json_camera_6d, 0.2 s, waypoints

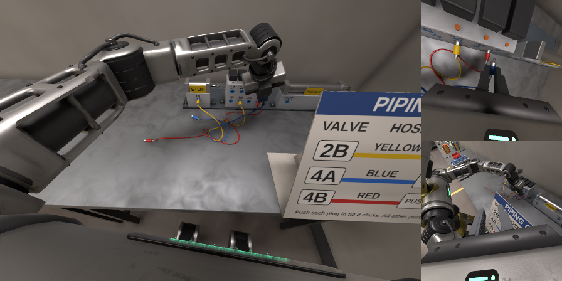R 362 -73 55, -78 -6 62, 47 -71 53, 28. L 184 -151 498, 33 29 90, 94 -18 -29, 11. Base. Head 8 53. Camera 403, 0 -60 -80
{"right": {"position": [0.362, -0.073, 0.055], "rotation": [-0.412, -0.703, -0.579, 0.470, -0.709, 0.526], "gripper": 0.028}, "left": {"position": [0.184, -0.151, 0.498], "rotation": [-0.076, -0.940, 0.334, 0.939, -0.180, -0.292], "gripper": 0.011}, "base": [0.000, 0.000, 0.000], "head": [0.142, 0.931]}

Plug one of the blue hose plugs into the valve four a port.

{"right": {"position": [0.362, -0.073, 0.055], "rotation": [-0.412, -0.703, -0.580, 0.470, -0.709, 0.526], "gripper": 0.028}, "left": {"position": [0.184, -0.153, 0.500], "rotation": [-0.077, -0.940, 0.334, 0.940, -0.180, -0.291], "gripper": 0.000}, "base": [0.000, 0.000, 0.000], "head": [0.141, 0.930]}
